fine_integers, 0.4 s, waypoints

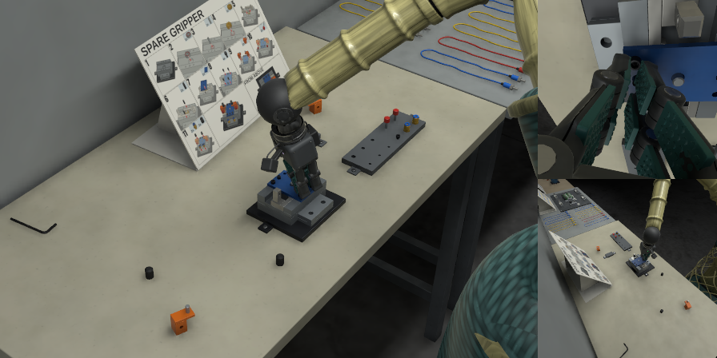R 697 -302 85, -10 -27 -96, 95 -32 -1, 8. Base. Camera -110 747 1164, 51 -59 -63, -75 -66 0
69658,-30220,8478,24051,17201,-3597,780,0,0,0

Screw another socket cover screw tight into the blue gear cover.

68850,-29597,8478,29410,7645,-4464,0,2,6,3
